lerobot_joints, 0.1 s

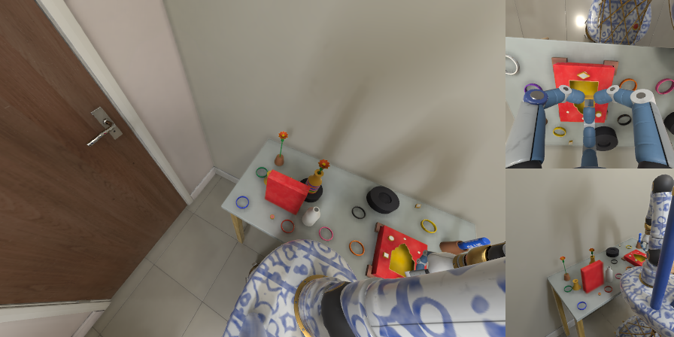R joints 37 12 -10 135 3 35 -111, 273 -221 136, -2 1 -100, 46 89 0, 15, tips 0 -17 132, 14 7 132, -13 6 132. Torso joints 535. Base. Camera 2 185 767, 49 27 -83, 48 -88 0
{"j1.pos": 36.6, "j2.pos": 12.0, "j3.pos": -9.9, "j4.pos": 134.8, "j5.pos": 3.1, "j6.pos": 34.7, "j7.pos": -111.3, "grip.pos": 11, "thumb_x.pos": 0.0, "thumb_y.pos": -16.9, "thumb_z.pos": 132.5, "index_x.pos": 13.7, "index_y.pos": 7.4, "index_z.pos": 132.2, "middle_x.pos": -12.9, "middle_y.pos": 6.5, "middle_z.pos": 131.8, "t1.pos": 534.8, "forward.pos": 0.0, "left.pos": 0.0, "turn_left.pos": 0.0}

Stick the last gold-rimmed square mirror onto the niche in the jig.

{"j1.pos": 43.1, "j2.pos": 19.8, "j3.pos": -7.9, "j4.pos": 129.4, "j5.pos": 4.2, "j6.pos": 31.6, "j7.pos": -115.1, "grip.pos": 0, "thumb_x.pos": 0.0, "thumb_y.pos": -14.8, "thumb_z.pos": 131.0, "index_x.pos": 10.6, "index_y.pos": 3.8, "index_z.pos": 129.5, "middle_x.pos": -11.0, "middle_y.pos": 5.7, "middle_z.pos": 130.8, "t1.pos": 534.7, "forward.pos": -0.1, "left.pos": -0.1, "turn_left.pos": 0.0}
